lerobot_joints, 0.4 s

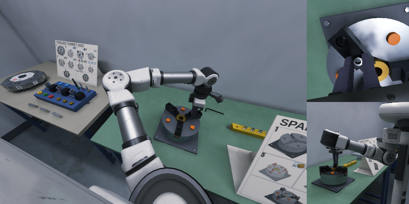R joints -52 106 87 113 73 86 -155, 686 -50 166, 0 -1 -100, -100 -7 0, 15. Torso joints 668. Base. Camera 247 29 613, 67 25 -70, 35 -94 0
{"j1.pos": -51.8, "j2.pos": 106.5, "j3.pos": 86.9, "j4.pos": 112.7, "j5.pos": 73.4, "j6.pos": 86.2, "j7.pos": -154.9, "grip.pos": 14, "t1.pos": 667.5, "forward.pos": 0.0, "left.pos": 0.0, "turn_left.pos": 0.0}

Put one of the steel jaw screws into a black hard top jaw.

{"j1.pos": -51.6, "j2.pos": 105.9, "j3.pos": 87.3, "j4.pos": 112.7, "j5.pos": 74.1, "j6.pos": 86.3, "j7.pos": -151.1, "grip.pos": 0, "t1.pos": 667.4, "forward.pos": 0.0, "left.pos": 0.0, "turn_left.pos": 0.0}
